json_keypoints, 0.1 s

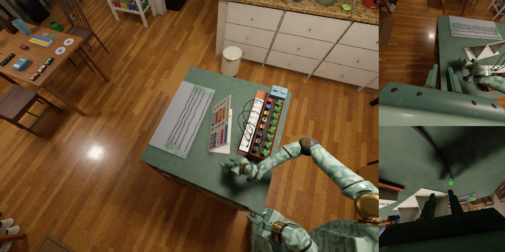R 525 -426 938, 60 -35 -72, 52 85 2, 30. L 443 -146 1217, 64 -31 -70, -43 -90 0, 23. Base. Camera 634 -133 2093, 15 -40 -90, -98 -18 -9
{"right": {"points": [453.1, -384.2, 1024.5, 511.5, -447.8, 937.5, 537.8, -404.9, 938.3]}, "left": {"points": [366.2, -109.4, 1301.7, 434.0, -165.3, 1217.2, 452.2, -126.8, 1217.1]}, "base": [0.0, 0.0, 0.000]}

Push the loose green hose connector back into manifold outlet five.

{"right": {"points": [455.5, -387.4, 1024.8, 514.1, -451.1, 937.9, 540.4, -408.2, 938.8]}, "left": {"points": [366.1, -109.5, 1301.7, 433.8, -165.3, 1217.2, 452.0, -126.9, 1217.0]}, "base": [0.0, -0.1, 0.000]}
